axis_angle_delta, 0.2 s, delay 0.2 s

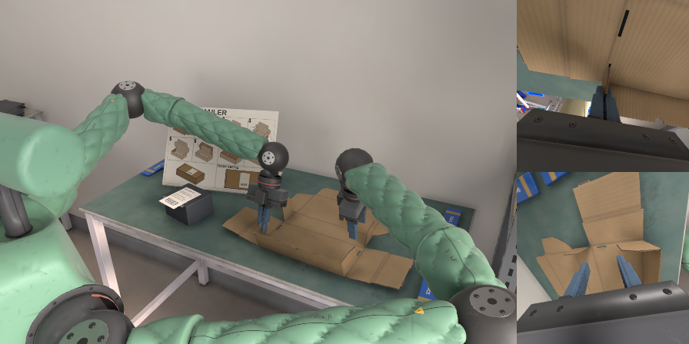R 778 -179 119, 26 8 -96, -92 -28 -27, 50. L 654 62 57, -34 -10 -93, 28 -96 0, 2. Camera -15 -739 770, 57 69 -45, 76 -65 -4

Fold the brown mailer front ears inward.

right position: 0.0 -0.1 -0.7
left position: 1.4 0.5 -1.0; rotation: -0.27 0.96 0.00 18.0; gripper: 0.0
